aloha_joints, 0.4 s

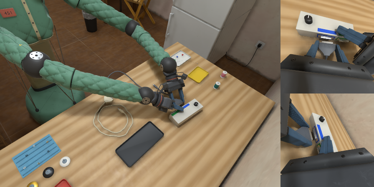R joints 79 -18 -102 33 -108 8 -34, 1034 456 53, 62 69 -37, 63 -17 76, 0. L joints 42 48 -33 83 53 -52 -168, 986 494 27, 74 -15 -66, -13 -99 8, 53. Torso joints 581. Camera 1287 -71 826, -46 42 -78, 60 80 7
[0.733, 0.841, -0.585, 1.456, 0.922, -0.911, -2.925, 0.48, 1.385, -0.306, -1.785, 0.568, -1.877, 0.143, -0.592, 0.00, 0.581]

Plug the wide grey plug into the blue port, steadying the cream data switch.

[0.751, 0.833, -0.589, 1.424, 0.944, -0.908, -2.960, 0.38, 1.378, -0.311, -1.800, 0.563, -1.781, 0.183, -0.671, 0.00, 0.580]
